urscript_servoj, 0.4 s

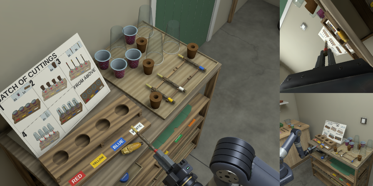R joints -21 69 103 22 -92 114, 603 122 83, 99 -2 16, 15 45 -88, 12. Torso joints 492. Base. Camera 273 550 1139, 43 -43 -79, -70 -71 1
servoj([-0.3695, 1.2080, 1.7963, 0.3827, -1.6065, 1.9861])
rq_move(228)
set_torso([0.492])
set_base([0.000, 0.000, 0.0000])

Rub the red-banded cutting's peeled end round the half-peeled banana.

servoj([-0.1775, 1.2103, 1.7731, 0.1841, -1.5771, 1.2014])
rq_move(255)
set_base([0.000, 0.000, -0.0002])
